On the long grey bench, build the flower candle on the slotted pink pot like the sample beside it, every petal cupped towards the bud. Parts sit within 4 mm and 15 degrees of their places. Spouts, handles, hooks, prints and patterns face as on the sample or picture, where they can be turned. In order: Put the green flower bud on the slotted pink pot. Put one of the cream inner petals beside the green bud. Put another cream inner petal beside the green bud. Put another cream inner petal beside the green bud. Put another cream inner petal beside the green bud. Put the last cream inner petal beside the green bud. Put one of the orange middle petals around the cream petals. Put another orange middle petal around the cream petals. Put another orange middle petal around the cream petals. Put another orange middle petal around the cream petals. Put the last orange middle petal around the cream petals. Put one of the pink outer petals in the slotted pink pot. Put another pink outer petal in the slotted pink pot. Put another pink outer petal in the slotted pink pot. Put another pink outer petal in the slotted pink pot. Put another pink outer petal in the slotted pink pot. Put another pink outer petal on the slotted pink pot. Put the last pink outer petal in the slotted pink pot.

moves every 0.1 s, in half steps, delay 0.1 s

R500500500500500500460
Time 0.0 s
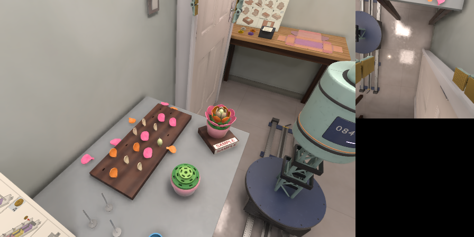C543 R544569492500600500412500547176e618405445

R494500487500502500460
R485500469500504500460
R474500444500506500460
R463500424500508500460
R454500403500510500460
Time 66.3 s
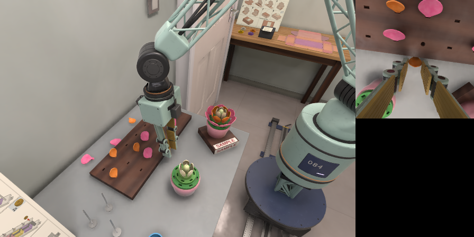C543 R498646366513599494546500589033e575484386

hold
hold
R504486499
R509468495
R514444491501494502500
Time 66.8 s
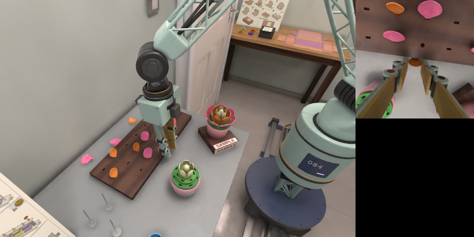C543 R498646366513599494546500589033e576484386

R520432483501486504500
R538426464501476507500
R557428443502470509500
R567430424503464510500
R573432416503460510500
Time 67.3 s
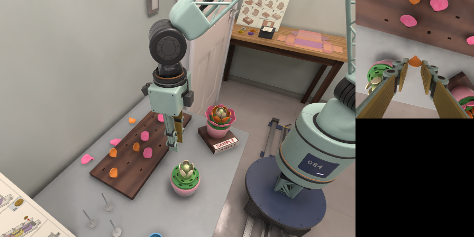C543 R507628359508600496532502595033e591472383

R573436416505460509500
R568446423504462507500
R553470438504468505500
R535498458503474503500
R512536477501482502500
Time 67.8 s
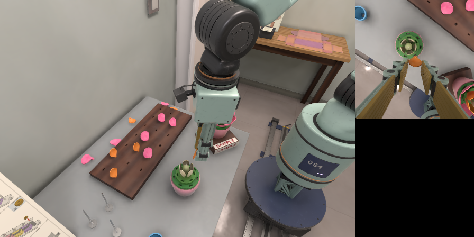C543 R524614339497600502498498600033e614460375

R498560491500488500500
R490558498
R494538499
R498516501
hold
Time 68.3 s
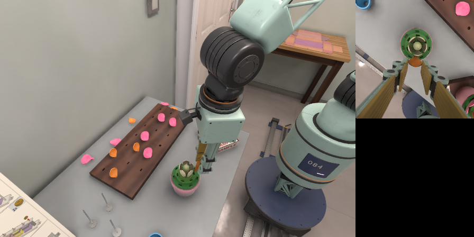C543 R525625336497600503488497599033e609464371

hold
hold
R497506500499498496500
R494512499499498493500
R494514499
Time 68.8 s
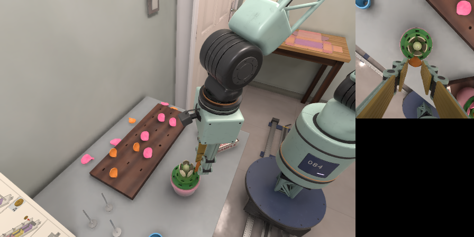C543 R525626336498600502488498599033e607465371

R497512500500500497500
R497506500501500494500
R494506499501500492500
R496504498501500492500
R497506500501500492500
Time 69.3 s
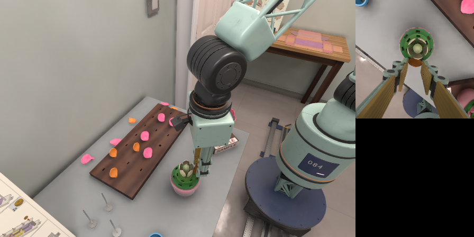C543 R524628336503600502487498599033e603467370

hold
hold
hold
hold
hold
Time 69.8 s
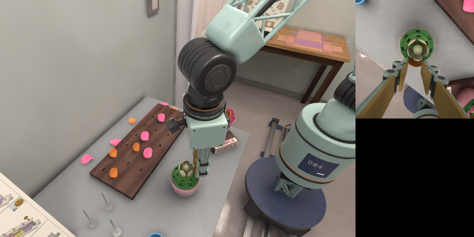C543 R523629336507600503487498599033e601469369

R500500500500500500507
hold
hold
hold
hold
hold
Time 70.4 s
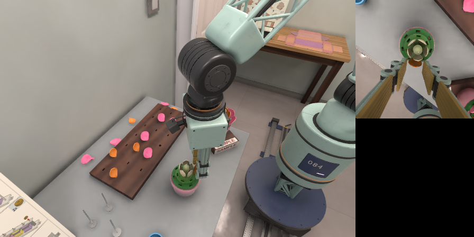C543 R523629336507600503487498599040e601469369

R504484502
R507466502
R511444501
R510434502
R500444513500504500500
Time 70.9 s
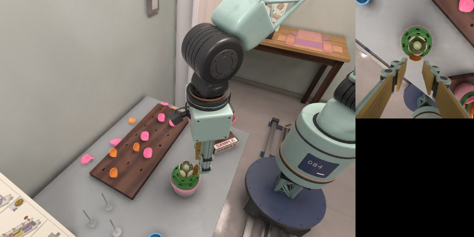C543 R525621336507600503487498599040e605466371

R482468525502510499500
R455500550502518499500
R435520569501526502500
R419532587500532503500
R415538591503536503500
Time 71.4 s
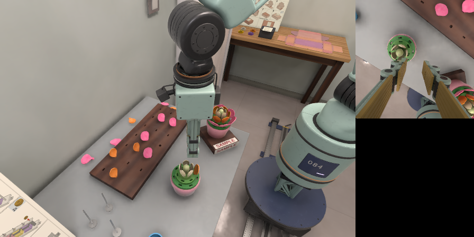C543 R515617348506600502503498600040e604466376

R413540595504536505500
R412542594502536506500
R413542595502536506500
R410544595504536507500
R412544594504534507500
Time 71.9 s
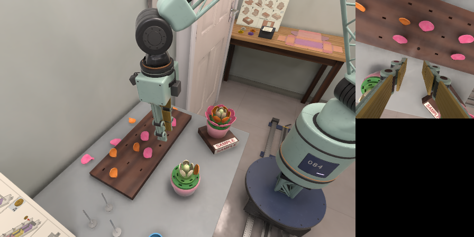C543 R492628372506600500535498594040e586476387

R412544594504534507500
R412546594504536507500
R413546593502536506500
R416542590502534506500
R421540583504532507500
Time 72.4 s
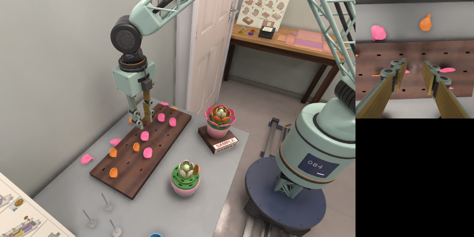C543 R469639396504600500563498578040e568490399

R435534566504526507500
R453528549502518506500
R472522529502510506500
R486520511
hold
